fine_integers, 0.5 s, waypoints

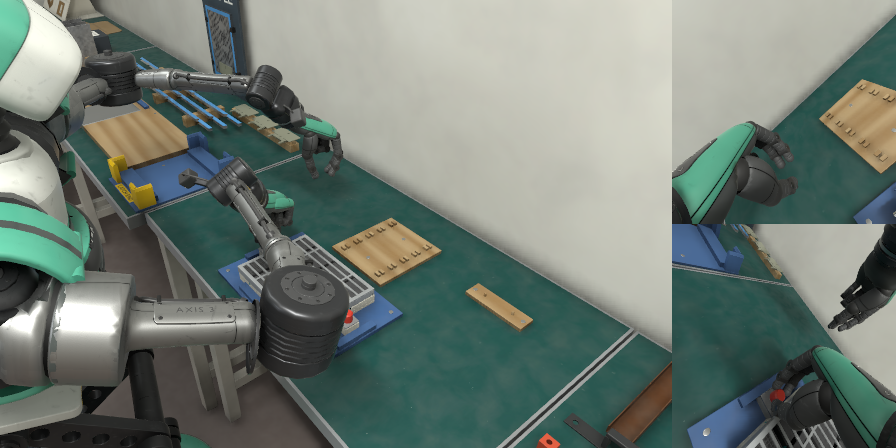R 412 153 56, 2 3 -100, 71 70 3, 10, tips 15 32 124, 25 57 126, 6 57 125, -10 43 56, -22 42 51. L 568 240 122, 0 -1 -100, -100 -9 0, 18, tips 15 -30 125, 24 -64 125, 6 -63 126, -10 -40 66, -21 -39 59. Base. Camera 215 -658 670, 32 75 -58, 92 -40 -2
41229,15284,5606,12058,28940,476,1001,1473,3205,12447,2453,5672,12566,599,5739,12516,-1009,4322,5556,-2203,4226,5057,56771,24038,12238,23145,-21138,70,1799,1515,-3020,12501,2426,-6352,12549,635,-6285,12572,-974,-4001,6564,-2085,-3868,5923,0,0,0

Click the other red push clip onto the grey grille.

41258,15282,4982,12055,28934,474,0,1561,4432,12125,2292,5017,12346,579,5218,12296,-1022,4349,5541,-2166,4225,5051,56776,24031,12240,23145,-21139,69,1713,1520,-3070,12507,2425,-6358,12548,629,-6211,12576,-992,-3987,6494,-2150,-3955,5967,61,34,3
